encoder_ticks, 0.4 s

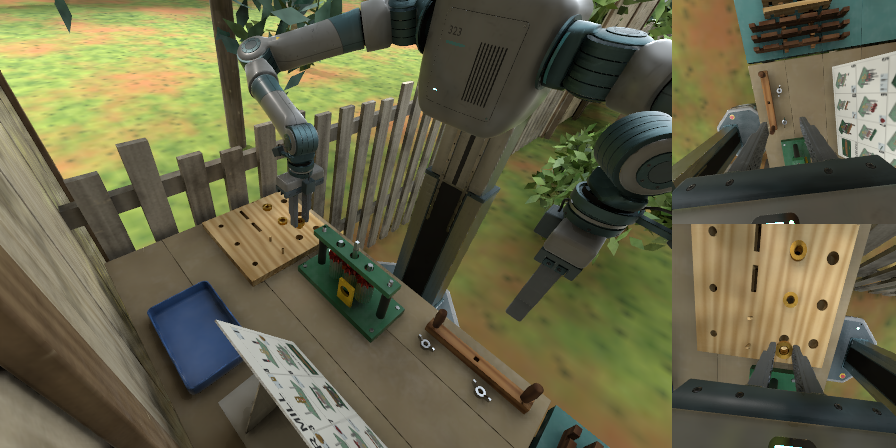R joints 66 44 -100 119 -119 76 -10, 461 -199 73, 1 0 -100, -100 0 -1, 30. L joints 85 72 -86 129 88 -90 -32, 449 371 294, 0 0 -100, 100 0 0, 58. Torso joints 874. Base. Camera 896 358 683, -55 -52 -66, -73 67 9
2800,2549,915,3400,694,2914,1930,30,3015,2862,1069,3517,3049,1019,1678,58,874,0,0,2048

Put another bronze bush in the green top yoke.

2901,2498,960,3466,813,3007,2006,0,3015,2862,1069,3515,3050,1018,1677,58,874,0,0,2048
